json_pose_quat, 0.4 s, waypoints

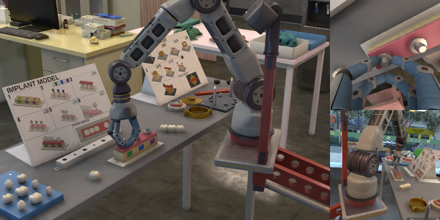R 686 333 76, -11 9 -99, -70 -71 1, 23, tips 18 -19 146, 18 20 146, -18 6 142, -18 -5 141. Base. Camera 82 1785 826, 28 -88 -37, -95 -30 0
{"arm": {"position": [0.686, 0.333, 0.076], "rotation": [0.023, -0.923, 0.377, 0.067], "gripper": 0.023, "thumb": [0.018, -0.019, 0.146], "index": [0.018, 0.020, 0.146], "middle": [-0.018, 0.006, 0.142], "ring": [-0.018, -0.005, 0.141]}, "base": [0.000, 0.000, 0.000]}

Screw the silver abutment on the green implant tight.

{"arm": {"position": [0.688, 0.335, 0.077], "rotation": [0.028, -0.893, 0.445, 0.065], "gripper": 0.026, "thumb": [0.018, -0.021, 0.146], "index": [0.018, 0.021, 0.146], "middle": [-0.018, 0.008, 0.142], "ring": [-0.018, -0.007, 0.142]}}
